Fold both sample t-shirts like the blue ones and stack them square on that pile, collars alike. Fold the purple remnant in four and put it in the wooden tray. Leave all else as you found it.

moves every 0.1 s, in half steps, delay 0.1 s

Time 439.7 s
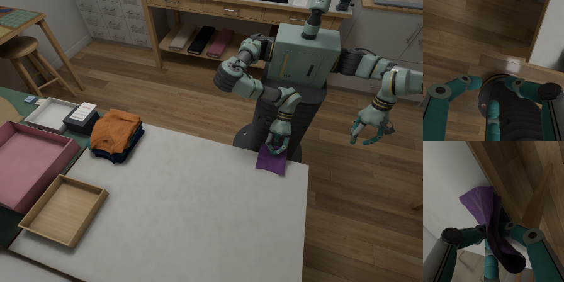C555 R568708379482582446595528511000t500492644i508506645m494499643e514634416 L640675370493598480411485457038t500527647i523486646m477486647e712631391

R484442484500506500500
R480440482500508500500
R474440483500508500500
R470440483500510500500
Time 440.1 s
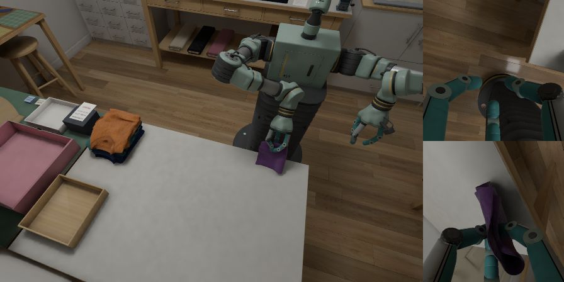C555 R565699375480582446596528508000t500492644i508506645m494499643e512627419 L640675370493598480411485457038t500527647i523486646m477486647e712631391

R468440487500510500500e482472522
R470440487500510500500
R474440491500510500500
R476442492498510500500
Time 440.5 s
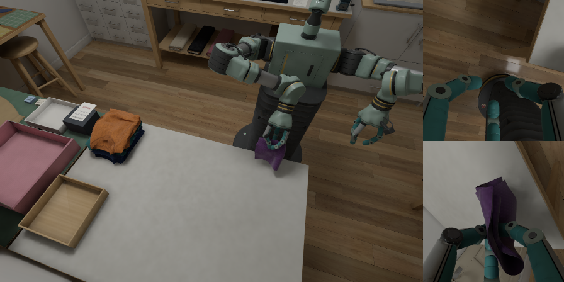C555 R559688372477582448596528502000t500492644i508506645m494499643e509620423 L640675370493598480411485457038t500527647i523486646m477486647e712631391

R480446496498508500500
R480450496500508500500
R484456498500508500500
R486462500
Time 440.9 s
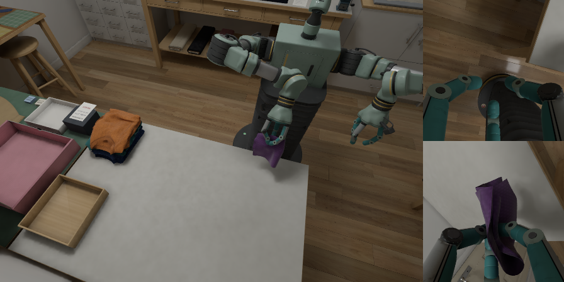C555 R556679371474582449596528497000t500492644i508506645m494499643e508614427 L640675370493598480411485457038t500527647i523486646m477486647e712631391

R490474500500504502500
hold
hold
hold
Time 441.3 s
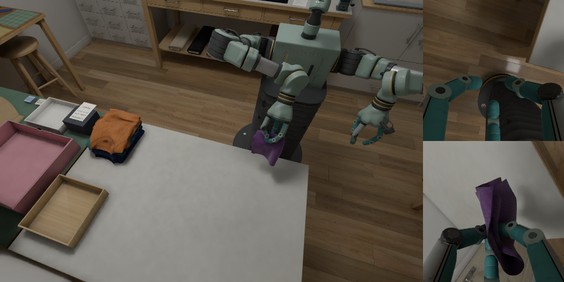C555 R554675371472582450596529495000t500492644i508506645m494499643e508611429 L640675370493598480411485457038t500527647i523486646m477486647e712631391

hold
hold
hold
hold
hold
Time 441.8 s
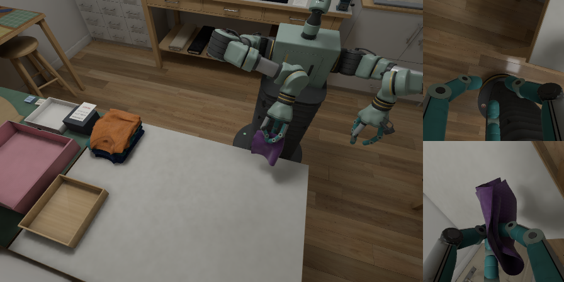C555 R554675371472582450595529495000t500492644i508506645m494499643e508611429 L640675370493598480411485457038t500527647i523486646m477486647e712631391

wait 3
B500498501
B500492504
R498498504 B501484508
B501475513
B502467516
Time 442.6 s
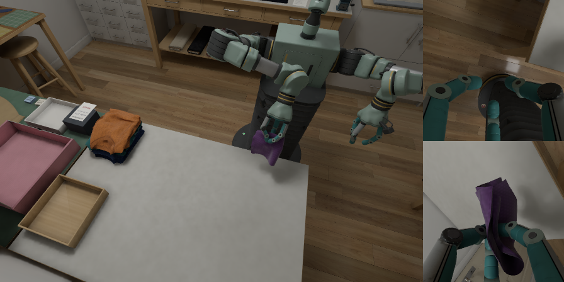C555 R553675371473582449595530496000t500492644i508506645m494499643e506611429 L639675371493598480412485456038t500527647i523486646m477486647e710631393

B502460520
B503454523
B503448526
B504443529
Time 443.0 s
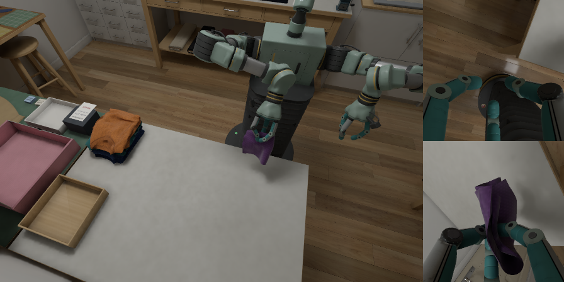C555 R544675372476582448596529501000t500492644i508506645m494499643e494611427 L629675376495598480414485451038t500527647i523486646m477486647e699631402

B504438532
R496498502500500498500 B504434534
B504430535
B505427536
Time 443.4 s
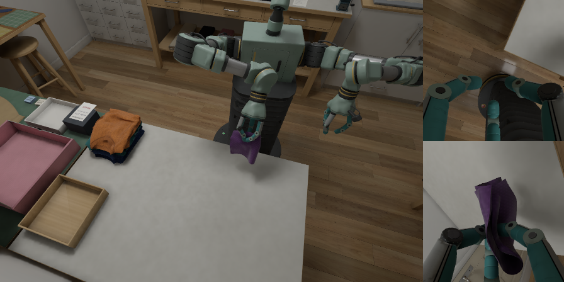C555 R530675372480582446595529510000t500492644i508506645m494499643e475611423 L615675384496598479419485443038t500527647i523486646m477486647e682631417

B506425538
B506425538
R500498502 B505425538
B505426538
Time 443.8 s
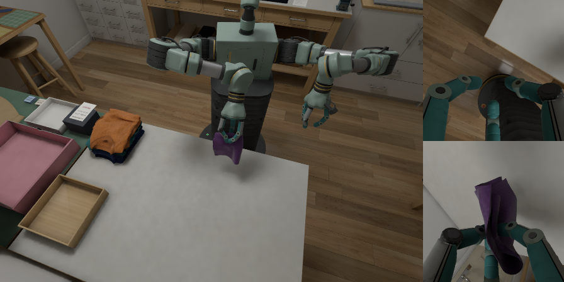C555 R513675371487582444594528520000t500492644i508506645m494499643e453611415 L596675392499598479425485435038t500527647i523486646m477486647e660631432

B505428537
B505430535
B504433533
B504437532
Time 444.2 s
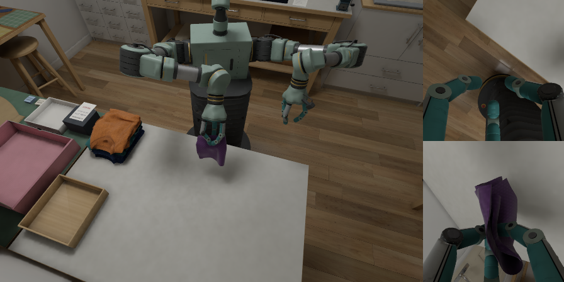C555 R496675369493582443591529530000t500492644i508506645m494499643e432611406 L577675398501598479433485428038t500527647i523486646m477486647e636631444

B504443530
B504448527
B503454523
B502461519
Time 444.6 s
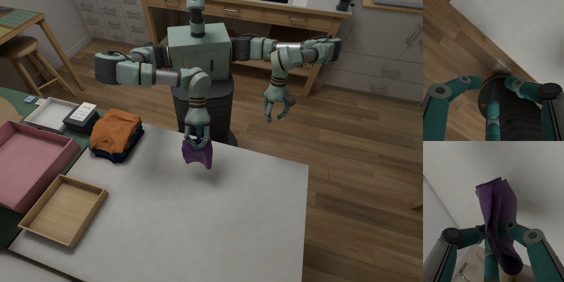C555 R483675365498582443588528538000t500492644i508506645m494499643e416611396 L560675401503598479439485422038t500527647i523486646m477486647e616631452

B501469516
B501476512
B501483509
B500491505
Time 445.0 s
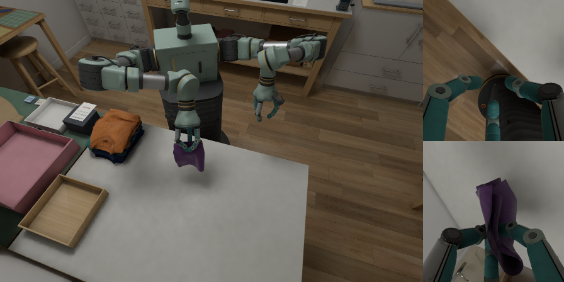C555 R476675362501582443586528542000t500492644i508506645m494499643e408611391 L551675402504598479443485419038t500527647i523486646m477486647e604631456

hold
hold
hold
hold
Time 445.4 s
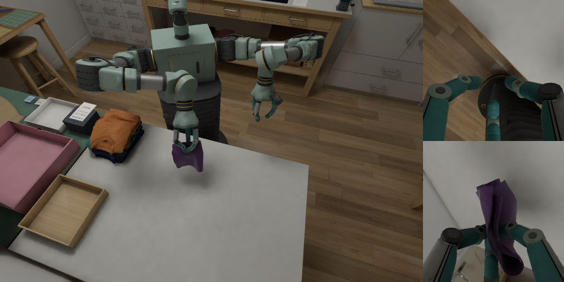C555 R475675362501582443586528543000t500492644i508506645m494499643e406611390 L550675403504598479444485419038t500527647i523486646m477486647e602631457

R496498500
hold
hold
hold
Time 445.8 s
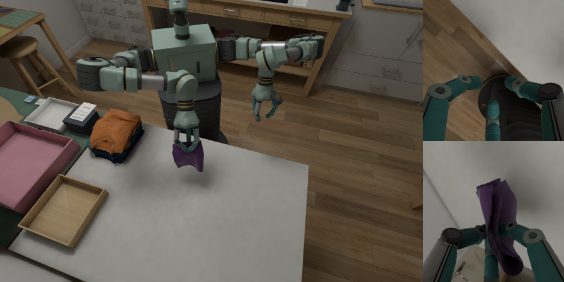C555 R475675362501582443586529543000t500492644i508506645m494499643e406611390 L550675403504598479444485419038t500527647i523486646m477486647e602631457

hold
hold
hold
R480498494
R462498487
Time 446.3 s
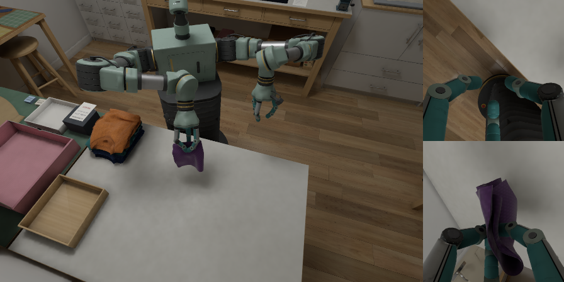C555 R475675362501582443586529543000t500492644i508506645m494499643e406611390 L550675403504598479444485419038t500527647i523486646m477486647e602631457

R444498479
R436498477
R429498475
R423498474502500500500
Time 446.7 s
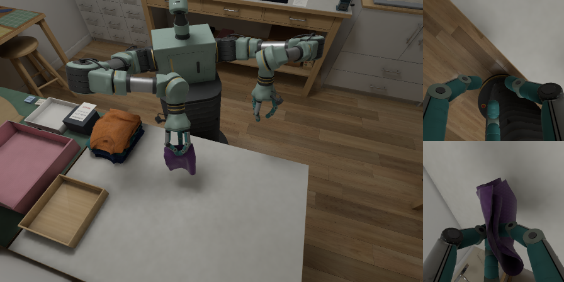C555 R466675358501582443586528543000t500492644i508506645m494499643e398613390 L550675403504598479444485419038t500527647i523486646m477486647e602631457

R419498470
R415498468
R409498466
R405498464
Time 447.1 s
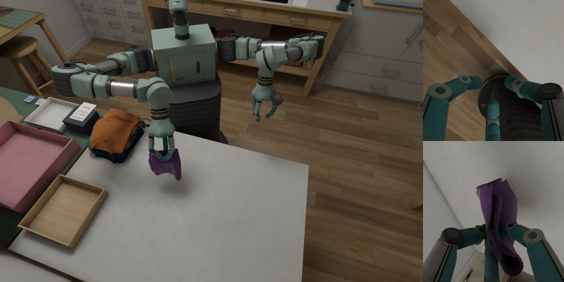C555 R452675352501583444586528543000t500492644i508506645m494499643e384618392 L550675403504598479444485419038t500527647i523486646m477486647e602631457

R403500462500498500500
R401500462
R397500460
R395498460502500500500
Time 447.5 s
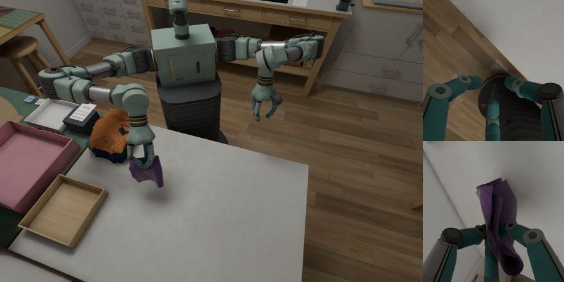C555 R435676345502583444585528544000t500492644i508506645m494499643e368625397 L550675403504598479444485419038t500527647i523486646m477486647e602631457

R395498458
R395498458
R395500458
R393500458500500502500
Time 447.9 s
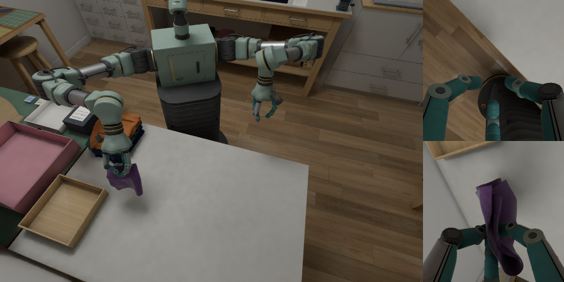C555 R416676337502584445585527545000t500492644i508506645m494499643e356632404 L550675403504598479444485419038t500527647i523486646m477486647e602631457

R395500460502500502500
R397500460504498502500
R399500460504498500500
R399500460506498500500
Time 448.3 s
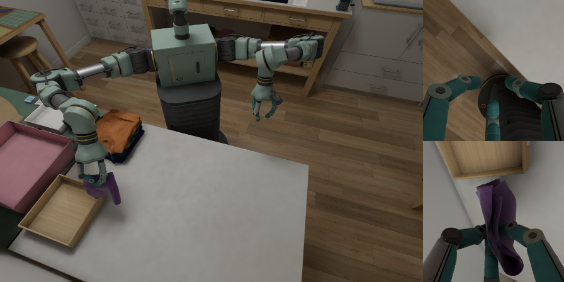C555 R398677329502585447585527546000t500492644i508506645m494499643e348637410 L550675403504598479444485419038t500527647i523486646m477486647e602631457

R401502460506498500500
R405502462506498500500
R411504464506498502500
R415502466506500502500
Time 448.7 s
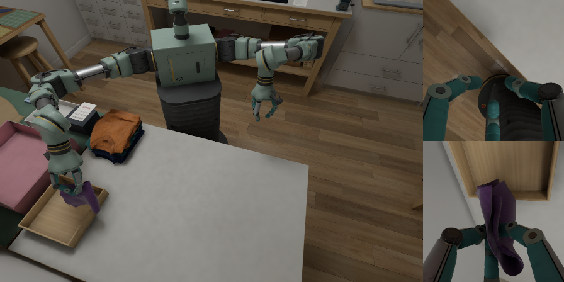C555 R380678321503587450584524548000t500492644i508506645m494499643e346640412 L550675403504598479444485419038t500527647i523486646m477486647e602631457

R419502468504500502500
R423502470504498500500
R429502471504498500500
R433502475504498500500
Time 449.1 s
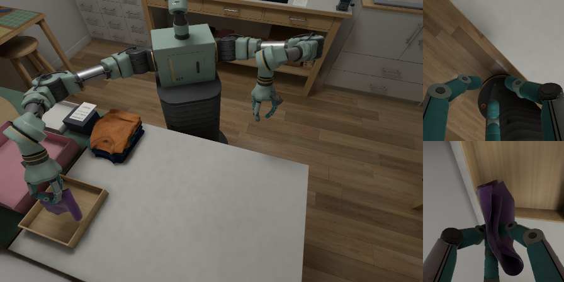C555 R366679315503588453584523549000t500492644i508506645m494499643e347641410 L550675403504598479444485419038t500527647i523486646m477486647e602631457

R442502477504500502500
R452500481e525494471
R470500489502500502500e522492480
R486498496
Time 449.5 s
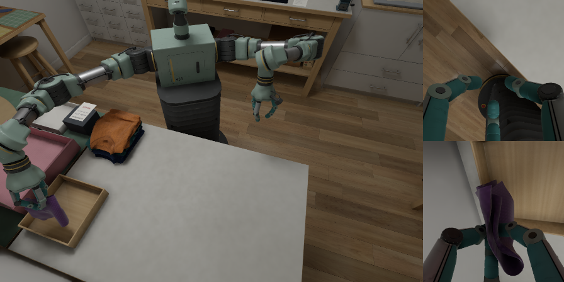C555 R355680311503590456584522551000t500492644i508506645m494499643e350641406 L550675403504598479444485419038t500527647i523486646m477486647e602631457

hold
hold
hold
hold
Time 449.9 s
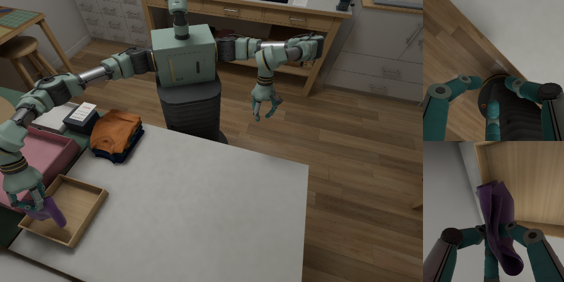C555 R354680310503590456583522551000t500492644i508506645m494499643e351640406 L550675403504598479444485419038t500527647i523486646m477486647e602631457

hold
R502496504
R504496504
hold
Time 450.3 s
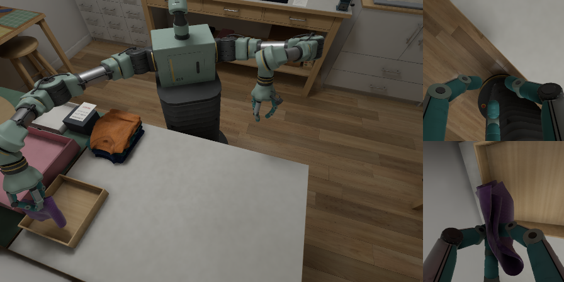C555 R354680310503590456583522551000t500492644i508506645m494499643e351640406 L550675403504598479444485419038t500527647i523486646m477486647e602631457

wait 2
R498500498
R496506492
R494512488
R494516488502500500500
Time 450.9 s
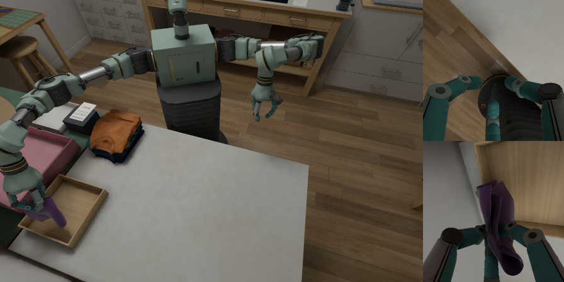C555 R354680310503590456583522551000t500492644i508506645m494499643e352641405 L550675403504598479444485419038t500527647i523486646m477486647e602631457

R492518490
R492520490
R492522492
R494524494
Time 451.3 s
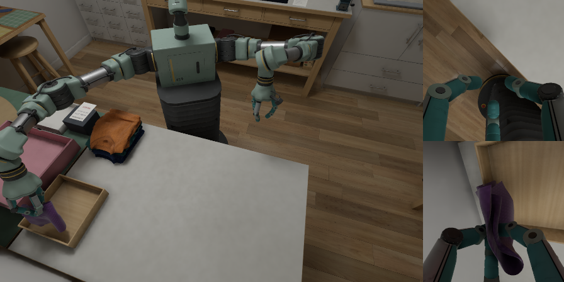C555 R353684307503590457583521551000t500492644i508506645m494499643e355642402 L550675403504598479444485419038t500527647i523486646m477486647e602631457

R496528498
R500530502
R502532506502502500500
R504532510500504500500
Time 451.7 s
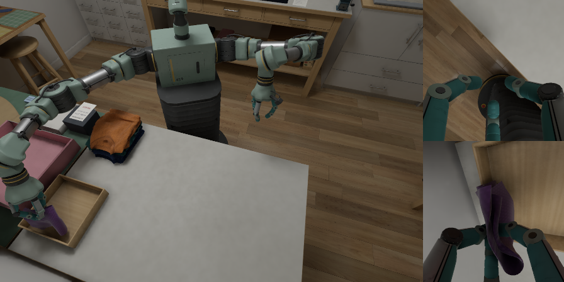C555 R352690306503590457583522551000t500492644i508506645m494499643e356645401 L550675403504598479444485419038t500527647i523486646m477486647e602631457

R506526514498508500500
R506522522496512500500
R511518530494516500500
R513516536492518500500
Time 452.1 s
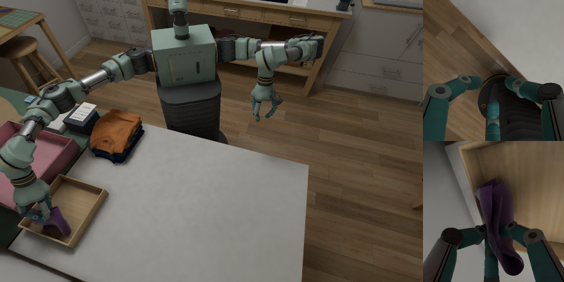C555 R352695307501590457585522547000t500492644i508506645m494499643e352647404 L550675403504598479444485419038t500527647i523486646m477486647e602631457

R515516538492518500500
R515516536492518500500
R513518534494518500500
R513520532494516500500
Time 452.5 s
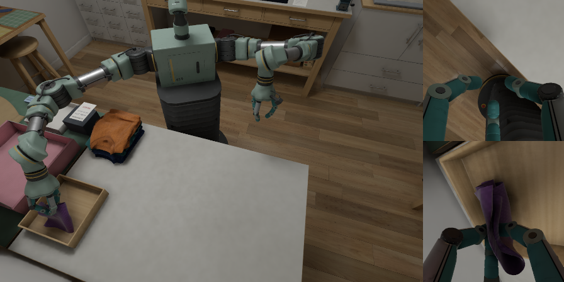C555 R354699313496588453590524536000t500492644i508506645m494499643e345649411 L550675403504598479444485419038t500527647i523486646m477486647e602631457

R511520530494516500500
R511522530494516500500
R511522528494516500500
R509522526496514500500
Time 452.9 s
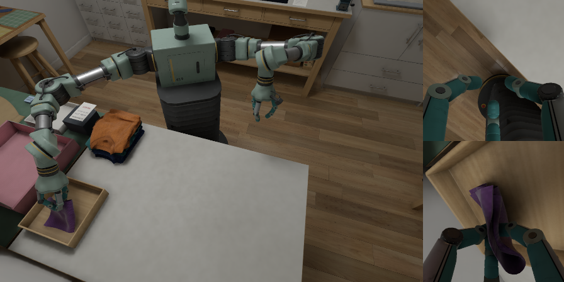C555 R356703318490586450593525526000t500492644i508506645m494499643e341650416 L550675403504598479444485419038t500527647i523486646m477486647e602631457

R508520522500512500500
R506518518502508500500
R506518516504508500500e504500496
R504518516504506500500e504500494
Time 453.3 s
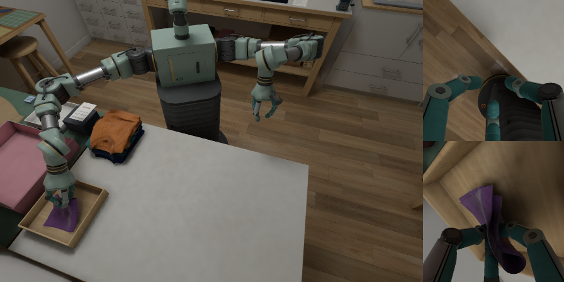C555 R357707322487585450595526518000t500492644i508506645m494499643e340652418 L550675403504598479444485419038t500527647i523486646m477486647e602631457

R506516514504506500500e504498496
R504514512502504500500
hold
R502502504500502500500
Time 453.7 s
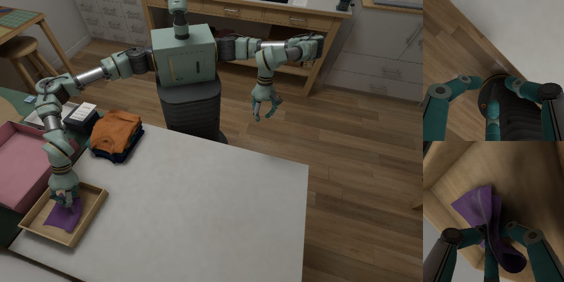C555 R358711324485586452596525515000t500492644i508506645m494499643e340652418 L550675403504598479444485419038t500527647i523486646m477486647e602631457

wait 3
Rt500522485i470481474m529488476
Rt500520487i472483477m526489479
Rt500515491i479486484m520492486
Rt500502499i493495496m504501498
R500496502502500500500t500494502i504501501m493508503
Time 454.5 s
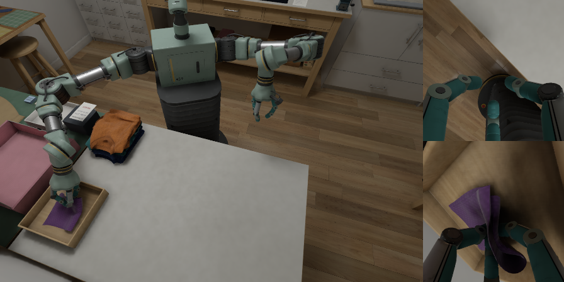C555 R358712324484587452596525514001t500492644i508506645m494499643e340652418 L550675403504598479444485419038t500527647i523486646m477486647e602631457

Rt500492502i507502501m491509503
Rt500489501i510504501m489511503
Rt500494501i506503501m494506502
Rt500495500i505503500m495504500
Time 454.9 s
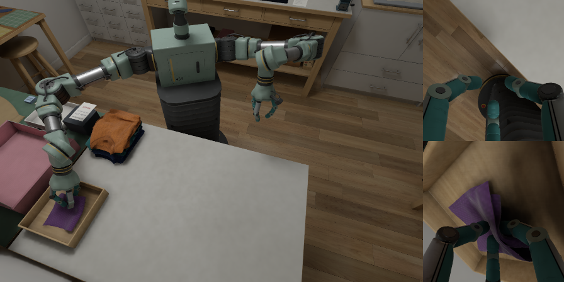C555 R358712324485587453596525515017t500483646i514508646m486508646e340652417 L550675403504598479444485419038t500527647i523486646m477486647e602631457

R502496502500500498500t500496500i504502500m496502500
Rt500496500i504502500
R500498504
R500498504
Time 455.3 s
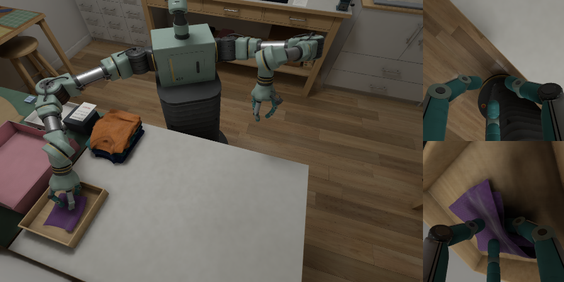C555 R358711324485587453596524515029t500477647i520511646m480511647e340652417 L550675403504598479444485419038t500527647i523486646m477486647e602631457

R500496504502500500500
R502490506504500500500
R504484510506500498500
R506478514510500498500
